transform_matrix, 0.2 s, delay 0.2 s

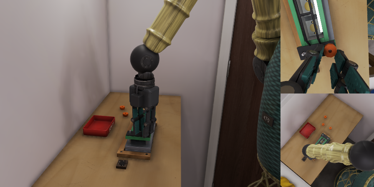R 580 -54 986, 0 0 -100, -77 63 0, 25. Camera 631 663 1364, -5 -94 -34, -100 5 1
matrix: -0.633 -0.774 0.002 0.580 -0.774 0.633 -0.002 -0.054 0.000 -0.003 -1.000 0.986; gripper: 0.025

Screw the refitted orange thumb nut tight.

matrix: -0.248 -0.969 0.009 0.574 -0.969 0.248 0.003 -0.050 -0.005 -0.008 -1.000 0.986; gripper: 0.040
